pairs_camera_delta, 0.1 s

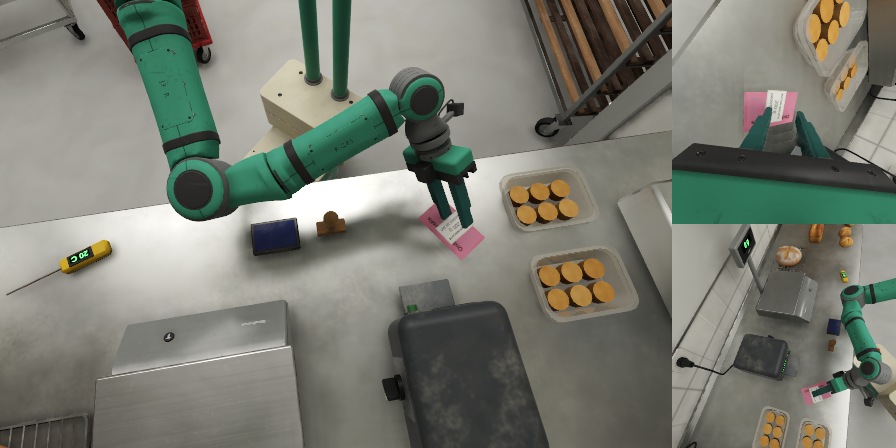R 244 -14 718, 43 71 56, 51 32 -80, 45. Camera 1617, 0 -34 -94

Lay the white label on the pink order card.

position x=-2 y=-2 z=+0 rotation rx=+0.0 ry=+0.0 rz=-0.1
